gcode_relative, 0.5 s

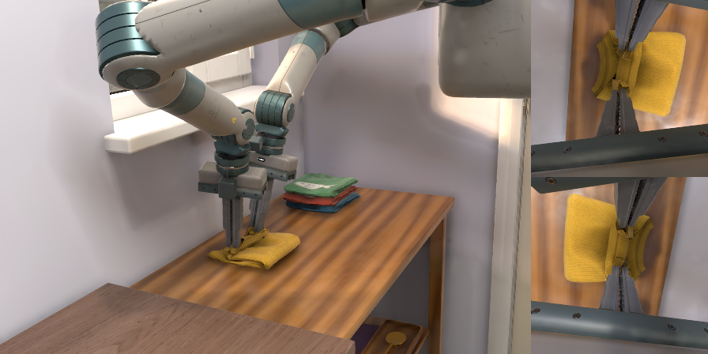R 552 -43 826, 16 14 -98, 99 -2 16, 4. L 552 52 825, 16 -14 -98, -95 -28 -11, 3. Base. Camera -99 1024 1285, 48 -83 -27, -87 -49 -5

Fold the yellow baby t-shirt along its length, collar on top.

T1 G91 G1 X-0.3 Y0.4 Z1.6 A0.0 B0.0 C0.0 S19.0
T2 G91 G1 X-0.1 Y0.2 Z0.6 A0.0 B0.0 C0.0 S3.5
